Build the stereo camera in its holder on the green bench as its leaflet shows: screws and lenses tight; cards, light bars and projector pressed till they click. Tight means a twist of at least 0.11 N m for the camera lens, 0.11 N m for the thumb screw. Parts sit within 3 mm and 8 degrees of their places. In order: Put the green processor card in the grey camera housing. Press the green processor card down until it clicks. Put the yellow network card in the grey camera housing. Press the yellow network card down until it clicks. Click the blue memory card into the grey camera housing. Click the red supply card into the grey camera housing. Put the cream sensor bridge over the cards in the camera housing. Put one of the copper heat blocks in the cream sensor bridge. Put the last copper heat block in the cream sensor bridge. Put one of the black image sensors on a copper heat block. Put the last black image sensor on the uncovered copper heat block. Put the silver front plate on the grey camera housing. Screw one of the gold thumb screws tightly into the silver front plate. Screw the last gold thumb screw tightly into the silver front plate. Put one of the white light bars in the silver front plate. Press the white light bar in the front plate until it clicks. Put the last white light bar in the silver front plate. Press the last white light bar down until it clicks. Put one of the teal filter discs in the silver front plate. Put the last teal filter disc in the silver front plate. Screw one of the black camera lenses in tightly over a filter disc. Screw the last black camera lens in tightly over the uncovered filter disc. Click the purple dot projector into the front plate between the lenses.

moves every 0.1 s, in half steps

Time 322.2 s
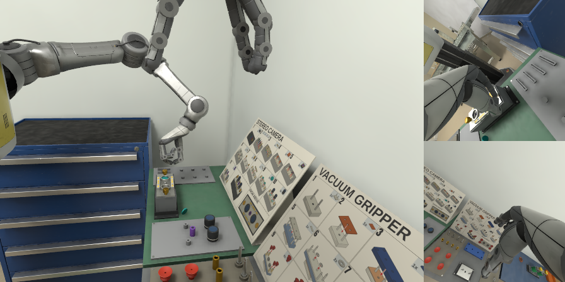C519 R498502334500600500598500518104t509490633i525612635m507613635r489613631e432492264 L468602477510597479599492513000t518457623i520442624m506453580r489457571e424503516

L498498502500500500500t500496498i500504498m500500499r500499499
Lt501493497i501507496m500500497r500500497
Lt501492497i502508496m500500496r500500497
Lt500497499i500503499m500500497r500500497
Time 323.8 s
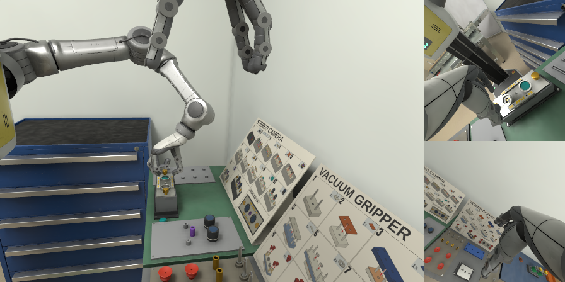C519 R498503334500600500598500518104t509490633i525612635m507613635r489613631e432492264 L467598442504600492599497514019t516474622i517424624m507453579r489457571e439499493

L496526442506500502500m500500501
L496532452506500502500
L497540460504500502500
L497546468504498502500
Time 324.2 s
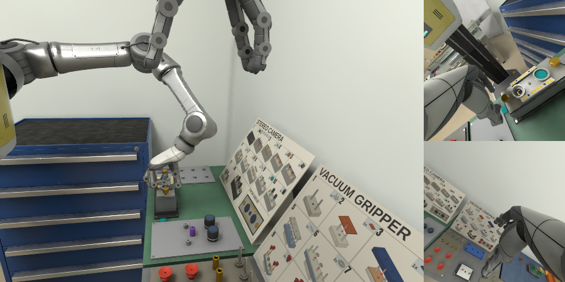C519 R498502334500600500598500518104t509490633i525612635m507613635r489613631e432492264 L467605431502600496599498515018t516474622i517425624m507453580r489457571e444505483

L497552476504498502500
L497556482504500502500
L496554490504500502500
L496544496
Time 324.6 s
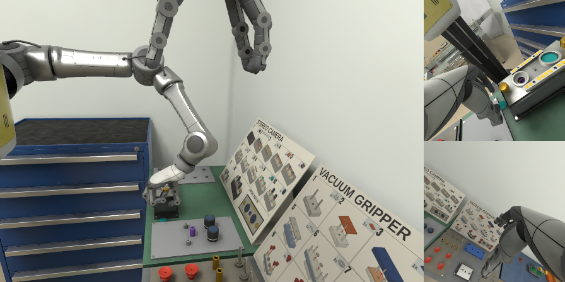C519 R498503334500600500598500518104t509490633i525612635m507613635r489613631e432492264 L466617426500600500599500515018t516474622i517425624m507453580r489457571e447515476

L498526500
hold
hold
L496498500
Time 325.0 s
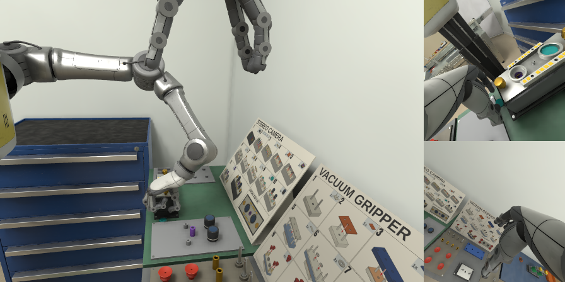C519 R498502334500600500598500518104t509490633i525612635m507613635r489613631e432492264 L466620426500600500599500515018t516474622i517425624m507453580r489457571e447518475

hold
hold
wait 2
L498498502
L498498504
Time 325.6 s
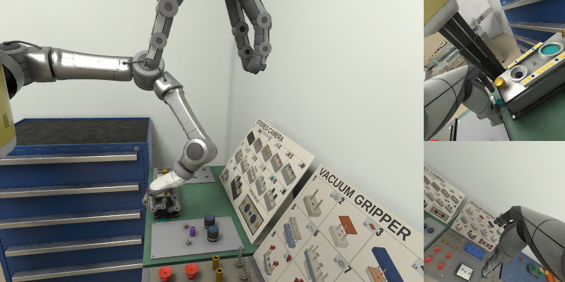C519 R498502334500600500598500518104t509490633i525612635m507613635r489613631e432492264 L466620426500600500599500515018t516474622i517425624m507453580r489457571e447518475

L498500506
L498500504
hold
hold
L498506504488500496500
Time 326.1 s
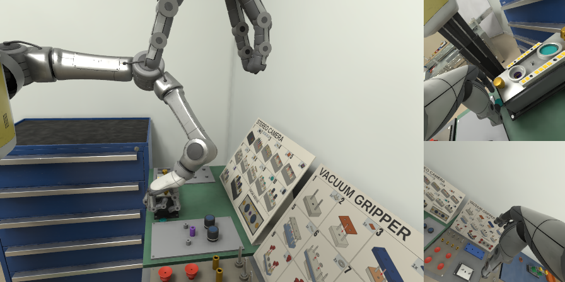C519 R498502334500600500598500518104t509490633i525612635m507613635r489613631e432492264 L467620426500600500599500515018t516474622i517425624m507453580r489457571e447518475

L498516506476500495500
L498520508478500495500
L496520504486500497500
L496518500492500498500
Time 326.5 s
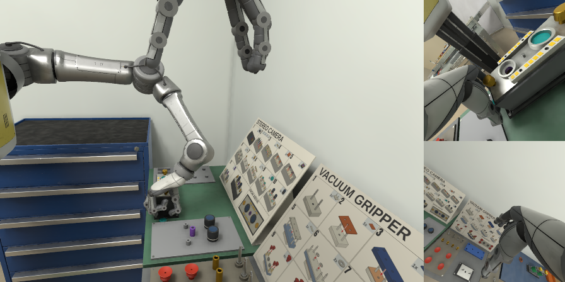C519 R497502334500600500598500518104t509490633i525612635m507613635r489613631e432492264 L467624427503599486599499515018t516474622i517425624m507453580r489457571e445522482

L498516500
L498510500
Le504502490
hold
